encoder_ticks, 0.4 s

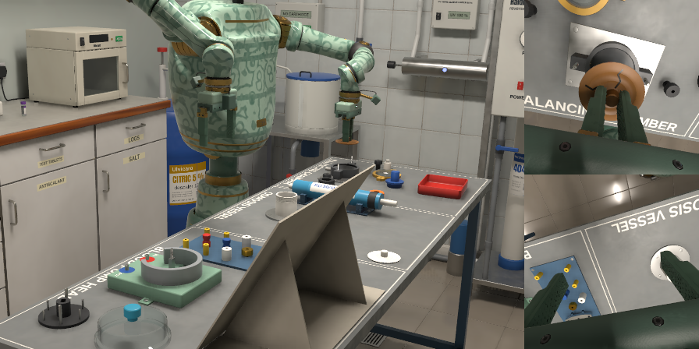R joints 6 121 -29 120 125 -62 33, 308 -479 225, 0 0 -100, 0 100 0, 110. L joints 79 37 -92 114 -137 102 49, 394 136 131, -1 0 -100, 5 -100 0, 14. Torso joints 388. Base. Camera 1318 -1931 601, -50 83 -26, 85 52 3
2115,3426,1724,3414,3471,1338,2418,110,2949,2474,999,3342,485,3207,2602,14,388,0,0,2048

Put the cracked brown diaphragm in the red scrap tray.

2114,3423,1723,3410,3472,1337,2415,110,2949,2470,998,3339,485,3208,2603,5,388,9,-6,2011
